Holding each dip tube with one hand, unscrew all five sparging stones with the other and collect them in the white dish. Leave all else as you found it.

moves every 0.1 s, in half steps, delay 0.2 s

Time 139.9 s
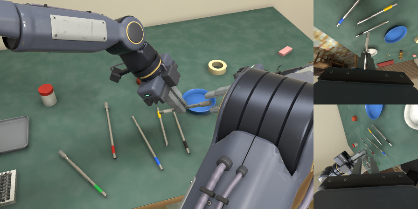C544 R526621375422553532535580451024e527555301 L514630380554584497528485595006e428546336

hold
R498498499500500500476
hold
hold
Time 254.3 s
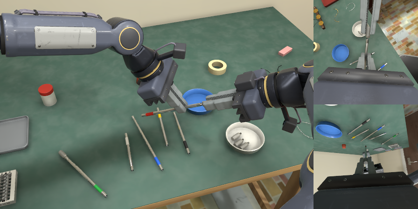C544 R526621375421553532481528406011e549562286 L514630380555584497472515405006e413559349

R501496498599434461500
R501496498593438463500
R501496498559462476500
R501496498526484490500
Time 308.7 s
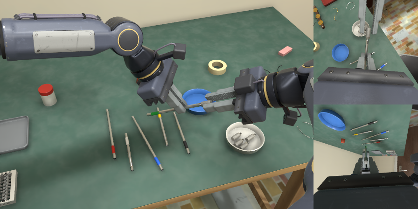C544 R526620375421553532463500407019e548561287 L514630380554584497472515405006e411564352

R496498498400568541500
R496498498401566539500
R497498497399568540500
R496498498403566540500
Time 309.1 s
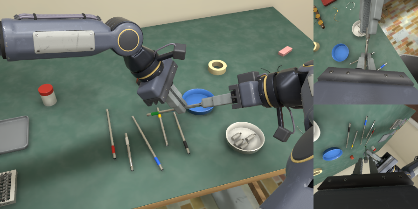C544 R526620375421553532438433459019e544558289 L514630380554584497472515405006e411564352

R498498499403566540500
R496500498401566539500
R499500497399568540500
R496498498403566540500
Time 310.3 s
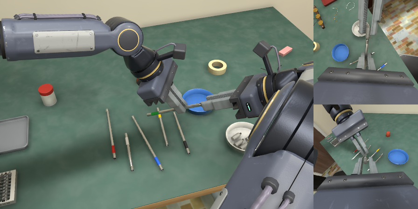C544 R526621375421553532558546567019e534555296 L514630380554584497472515405006e411564352

R498498499401568539500
R499500497401568539500
R497498497400566541500
R496498498406564539481
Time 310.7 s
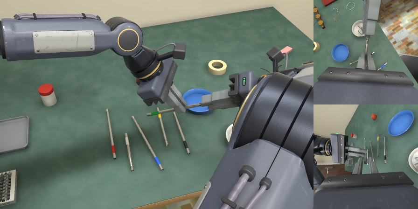C544 R526621375422553532556583501019e531555298 L514630380554584497472515405006e411564352

R498500499441540524500
R498498499476516509500
hold
hold
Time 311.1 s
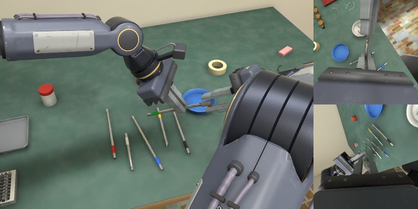C544 R525621375421553532533580450019e530555299 L514630380554584497472515405006e411564352

R499498497500500500500
hold
hold
R498498499540474485500
R498498499580448468500
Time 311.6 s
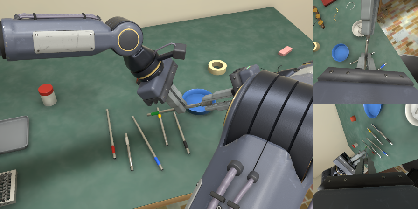C544 R525621375421553532533579449011e530555299 L514630380554584497472515405006e411564351

R499498497601434460500e509502495
R499498497600434459500
R499498497599434461500
R498496499601432460500
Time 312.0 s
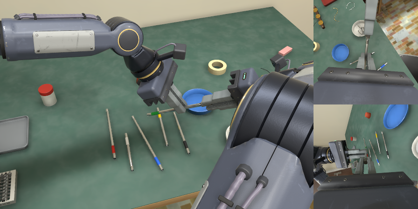C544 R525621375422553532560577520011e531555298 L514630380554584497472515405006e411564351

R501496498599434461500
R501496498601432460500
R501498498599434461500
R501498498599434461500
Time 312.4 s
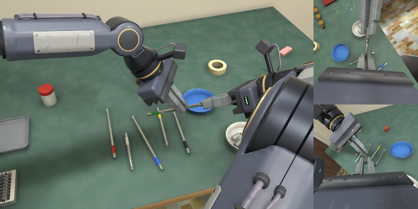C544 R525621375421553532548520585011e535555296 L514630380554584497472515405006e411564351

R501498498601432460500
R501496498601432460500
R501496498599434461500
R501496498599434461500e511508494
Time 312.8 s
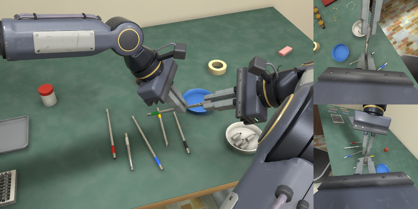C544 R526621375421553531492441580011e538556293 L514630380554584497472515405006e411564351

R501498498601434462500
R501498498601434460500
R501498498601434460500
R501496498601434460500
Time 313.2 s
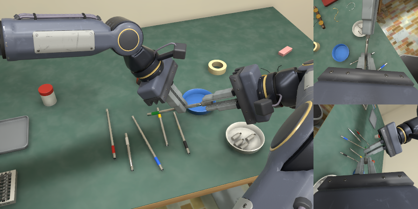C544 R526621375421553531451415521011e541557291 L514630380554584497472515405006e411564351

R500496500601432460500
R500496500601434460500
R501496498599436461500
R499496497601434460500
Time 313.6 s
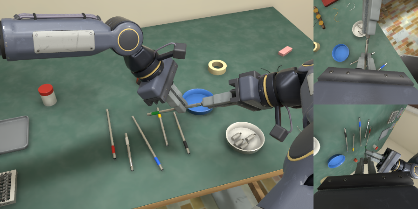C544 R526621375421553531440446441011e545559289 L514630380554584497472515405006e411564351

R501496498601432460500
R501496498601432460500e513516495
R501496498601434460500 L496500498
R499496497599434461500
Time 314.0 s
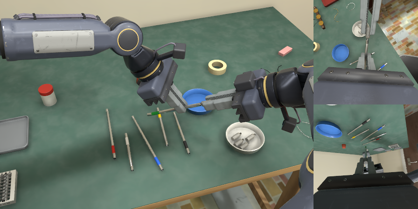C544 R526621375421553531475519405011e548562286 L514630380554584497472515405006e411564352

R501496498599434461500
R501496498593438463500
R501496498561460477500
R501496498526484490500
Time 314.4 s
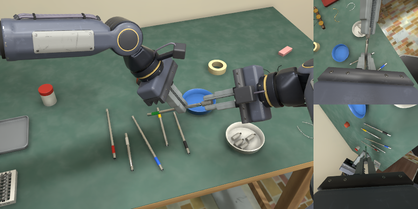C544 R526620375421553531531578446011e552565284 L514630380555584497472515405006e411564351

hold
hold
R501496498499502502510
R501496498499502502508
hold
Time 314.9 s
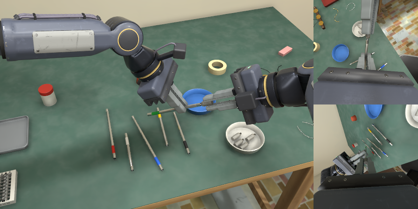C544 R526620375421553531535580451011e552565284 L514630380554584497472515405006e411564351

hold
hold
hold
R496500498493504501500
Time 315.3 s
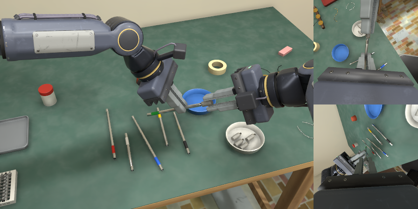C544 R526620375421553532534580451019e552565284 L513630380554584497472515405006e411564352

R496500498460526515500
R496498498425552530500
R496498498404566538500
R496498498401566539500
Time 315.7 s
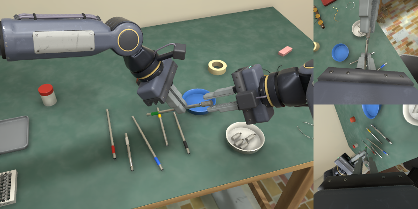C544 R526620375421553532521572433019e551564284 L514630380554584497472515405006e411564351

R496498498403566540500
R498498499400568541500
R496498498400568541500
R498498499400566541500
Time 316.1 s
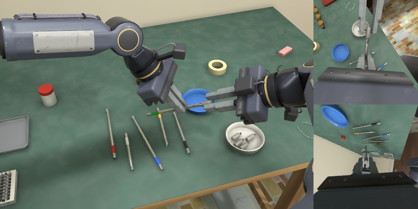C544 R526620375422553532468510406019e548561286 L514630380554584497472515405006e411564351

R496498498401566539500
R496500498401566539500
R496500498400566541500
R499500497401566539500e480496520
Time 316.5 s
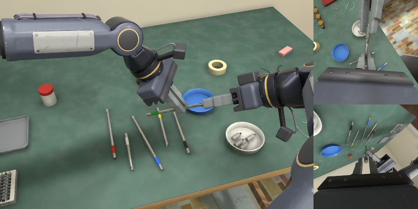C544 R526620375422553532438440449019e544558289 L514630380554584497472515405006e411564351

R498498499401566539500
R496498498401566539500
R496500498400568541500
R496498498399568540500
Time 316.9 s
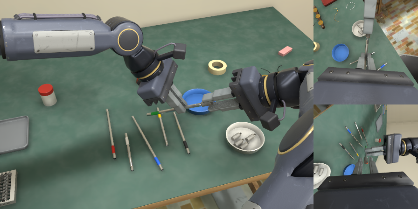C544 R526620375421553532455416530019e541557292 L514630380554584497472515405006e411564352

R499498497401566539500
R498498499400568541500
R498500499400568541500
R496498498403566540500
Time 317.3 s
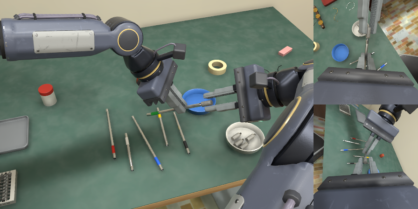C544 R526621375421553531506456590019e538556294 L514630380554584497472515405006e411564352

R496498498401566539500e480500515
R497498497401568539500
R498498499401566539500
R499498497400568541500
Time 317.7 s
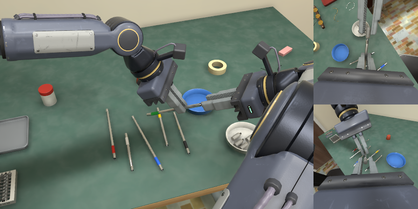C544 R526621375421553532552529580019e534555296 L514630380554584497472515405006e411564352

R498498499399568540500
R496498498401566539500
R498498499400568541500
R497500497407564537481
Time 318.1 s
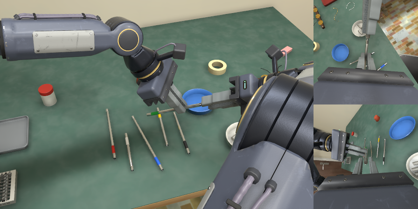C544 R526620375421553532556583501019e532555298 L514630380554584497472515405006e411564352

R496500498441540524500
R498498499476516509500
hold
hold
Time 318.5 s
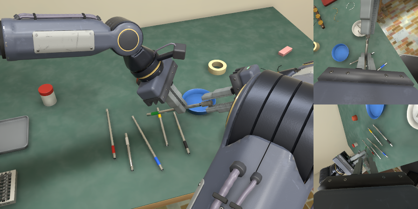C544 R525621375421553532533580450019e530555299 L514630380554584497472515405006e411564352

hold
hold
hold
R498498499540474485500e501506503
R499498497580446468500
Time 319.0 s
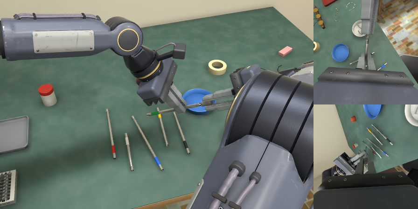C544 R526621375421553532533579449011e530555299 L514630380554584497472515405006e411564352

R499498497600432459500
R499498497600434459500
R499498497599434461500
R499498497601432460500
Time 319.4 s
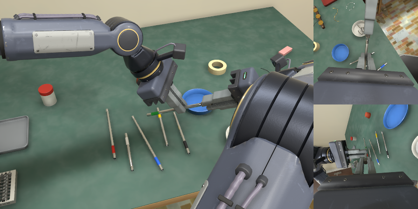C544 R526621375422553532561577520011e532555298 L514630380554584497472515405006e411564352

R501498498599434461500
R501496498601434460500e510506498
R501496498601432460500
R498498499601432460500
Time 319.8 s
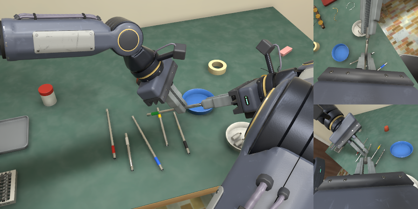C544 R526621375421553532548521585011e535555295 L514630380554584497472515405006e411564351

R500498500599434461500
R501498498599434461500
R501496498601434460500
R501498498600434459500
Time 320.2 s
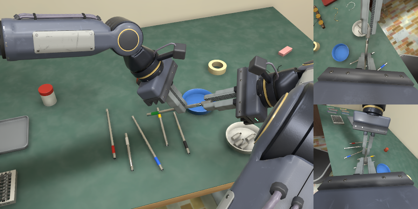C544 R526621375421553531499448586011e538556294 L514630380554584497472515405006e411564351

R501498498602434458500
R501498498599434461500
R501496498601434460500
R500496500601434460500
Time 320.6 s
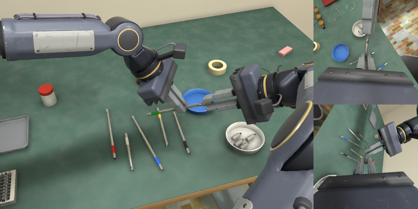C544 R526621375421553531451415522011e541557291 L514630380554584497472515405006e411564351

R501496498601432460500
R501496498601432460500
R501498498601434462500
R501496498599434461500
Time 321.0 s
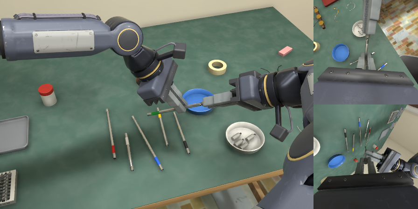C544 R526620375421553531440447440011e545559289 L514630380554584497472515405006e411564351

R501496498599434461500
R501496498599434461500e512512492
R501498498601434462500
R501496498601434462500
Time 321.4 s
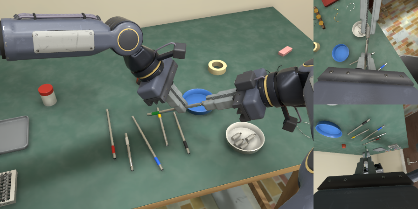C544 R526620375421553531475518405011e548562286 L514630380554584497472515405006e411564351

R501496498601434460500
R501496498593440463500
R499496497561460477500
R501498498526484492500
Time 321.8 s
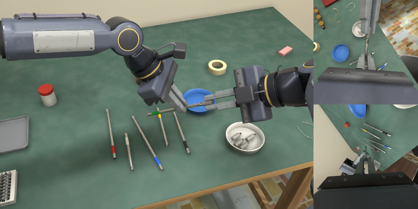C544 R526620375421553531531578446011e552564284 L514630380555584497472515405006e411564352

R501496498505498498500
hold
R499496497500502500510
R499498497500502500508
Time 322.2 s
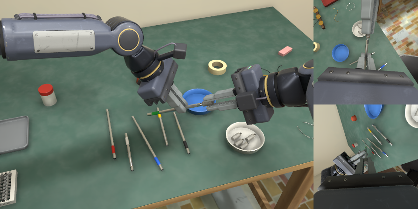C544 R526620375421553531535580451011e552565284 L514630380554584497472515405006e411564352

hold
hold
R496498498492504503500
R496498498459526517500
